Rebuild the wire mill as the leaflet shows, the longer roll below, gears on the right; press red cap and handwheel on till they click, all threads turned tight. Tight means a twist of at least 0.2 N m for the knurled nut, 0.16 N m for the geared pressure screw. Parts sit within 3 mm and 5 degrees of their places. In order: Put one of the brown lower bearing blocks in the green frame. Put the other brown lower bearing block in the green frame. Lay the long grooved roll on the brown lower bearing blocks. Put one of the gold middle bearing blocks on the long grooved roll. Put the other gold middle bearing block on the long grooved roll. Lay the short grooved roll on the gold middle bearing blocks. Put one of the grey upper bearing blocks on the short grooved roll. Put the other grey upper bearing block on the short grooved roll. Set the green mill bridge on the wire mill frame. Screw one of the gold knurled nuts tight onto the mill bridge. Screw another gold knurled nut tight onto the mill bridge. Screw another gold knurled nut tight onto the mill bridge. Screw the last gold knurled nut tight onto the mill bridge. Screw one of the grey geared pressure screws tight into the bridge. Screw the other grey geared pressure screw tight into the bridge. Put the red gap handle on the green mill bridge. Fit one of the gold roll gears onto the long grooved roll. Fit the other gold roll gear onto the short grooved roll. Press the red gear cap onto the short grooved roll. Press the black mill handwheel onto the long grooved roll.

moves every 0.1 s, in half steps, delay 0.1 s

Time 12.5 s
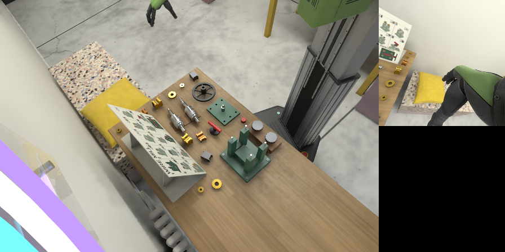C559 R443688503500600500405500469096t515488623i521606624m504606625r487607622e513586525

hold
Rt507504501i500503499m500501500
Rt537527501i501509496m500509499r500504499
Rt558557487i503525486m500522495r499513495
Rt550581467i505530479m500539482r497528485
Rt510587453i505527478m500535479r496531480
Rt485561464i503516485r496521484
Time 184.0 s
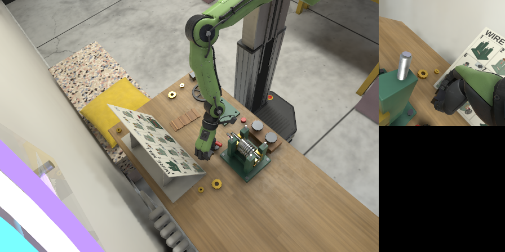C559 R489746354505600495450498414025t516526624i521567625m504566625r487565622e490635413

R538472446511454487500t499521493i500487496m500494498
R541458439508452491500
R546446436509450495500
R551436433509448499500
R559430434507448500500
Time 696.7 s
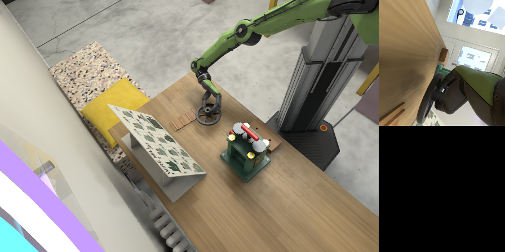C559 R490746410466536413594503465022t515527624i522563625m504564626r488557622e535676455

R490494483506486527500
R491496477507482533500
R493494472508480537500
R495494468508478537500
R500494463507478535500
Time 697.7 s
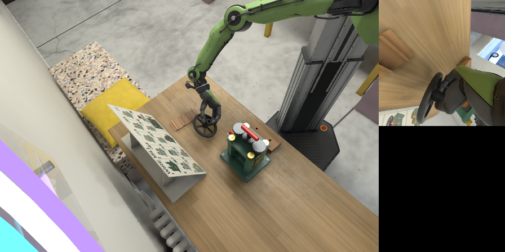C559 R489743391480528406580560501022t516527624i521564626m504564626r488557622e525659455

R497490439503482537500
R496490438502484540500
R495492440502486540500
R494492446502488540500t501521494
R494496455504490539500
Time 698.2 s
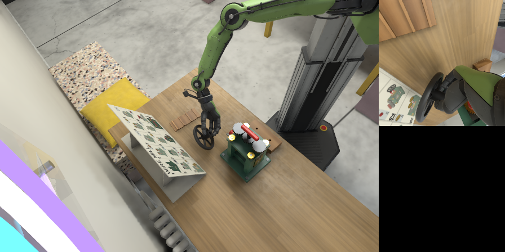C559 R488740375485524404552584513022t516528624i520564626m504564626r488557622e520651448

R496498461506494538500
R498502469506496538500t501520494
R500502477508496537500
R501504486508500534500t500519494
R503504494509502532500i500487496m500493497
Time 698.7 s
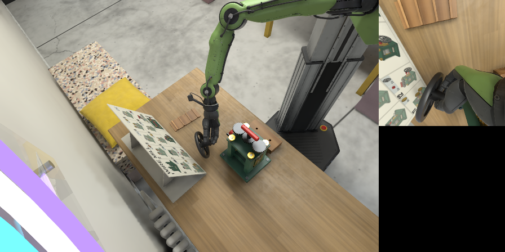C559 R487741366481524405516596521022t516528624i520564626m504564626r488557622e519648445

R506506499510504529500
R507506505512504528500
R508504509511506526500
R508502514510510524500
R510502517510514522500
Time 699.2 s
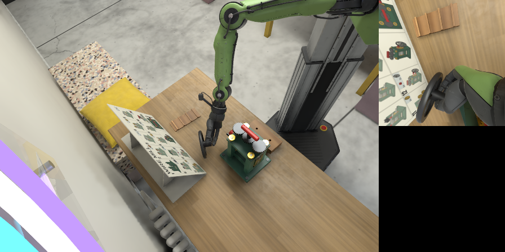C559 R488742368470527409493595531022t516528624i521564626m504565625r488557622e519649446

R512502521510514522500
R514500524508518518500
R515500526507522517500
R516498528505526513500
R517498529503530510500
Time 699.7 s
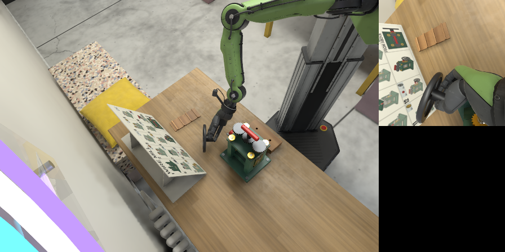C559 R491743374452528417484590540022t516528624i521564626m504565625r488557622e521653450

R522496529499534505500
R524498525495538503500
R525498523491542501500
R527500519490542499500
R531500514486540496500
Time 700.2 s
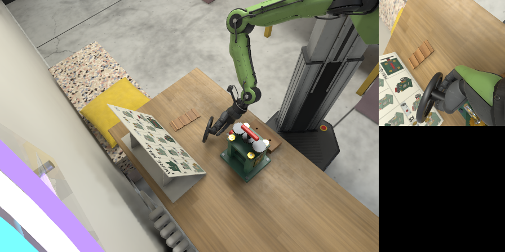C559 R496742383423523440496592540022t515528624i521564626m504565625r488557622e529666456

R531502510485540495500
R534504506484540493500
R535504505484538493500
R530502504487528494500
R521502500491518496500
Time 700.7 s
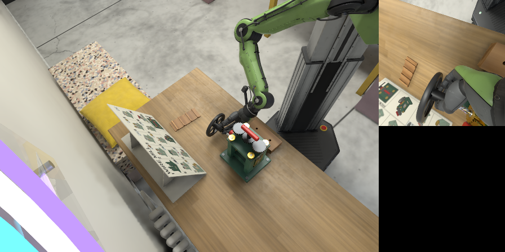C559 R504743385409522464513596526022t515528624i521564626m504565625r488557622e535676456

R509502499496510498500
R504500500
hold
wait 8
R498500501
hold
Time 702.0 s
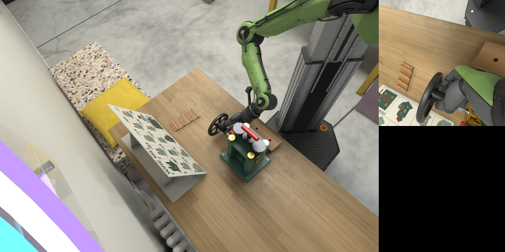C559 R506743386407522469516596523022t515528624i521564626m504565625r488557622e538680455

hold
hold
R502500492503506501500
R504500484505510501500
R506500483505508501500
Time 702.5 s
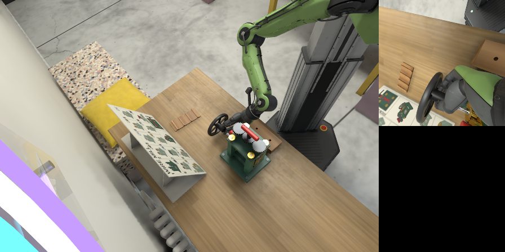C559 R506744385407522472516596524022t515528624i521564626m504565625r488557622e538681455

R506498490503502501500
R506498494502500499500
R505500497
R504500495
R504498495
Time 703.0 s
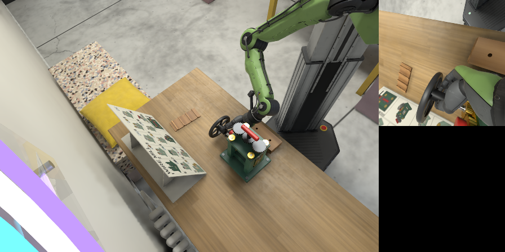C559 R507744382406524475517595526022t515528624i521564626m504565625r488557622e541685451

R504498495
Rt500519494
hold
hold
hold
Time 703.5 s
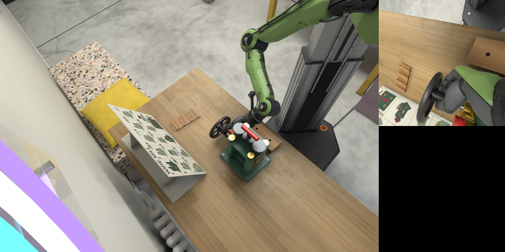C559 R507744382406524475517595526022t515528624i521564626m504565626r488557622e542686451

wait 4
R503500498500500500500
hold
R505500497497502499500
R505498497
R506498494500500500500
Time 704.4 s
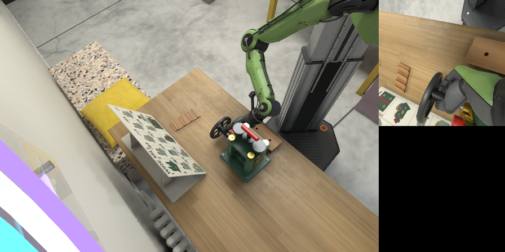C559 R508744381406524475518595524022t515528624i521564626m504565626r488557622e542686451

R506500494
R508500493502500499500
R508498493
R505498493502500499500
R505498493
